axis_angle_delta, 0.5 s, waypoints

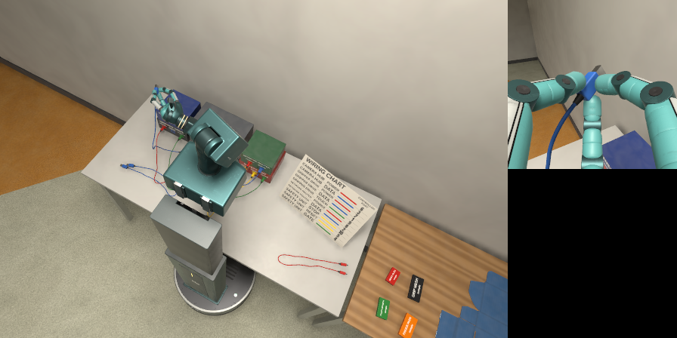R 327 438 1348, 46 89 6, 79 -37 -49, 13, tips 0 -16 152, 10 6 150, -15 8 152. Base. Camera -345 -269 2449, 44 16 -88, 47 -88 8

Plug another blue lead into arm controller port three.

position: -8.5 0.6 -9.4; rotation: -0.85 0.26 0.45 19.0; gripper: 0.0; thumb: 0.0 0.4 -0.2; index: -0.1 0.0 -0.1; middle: 0.6 -0.5 -0.3
base: 0.0 0.0 0.0
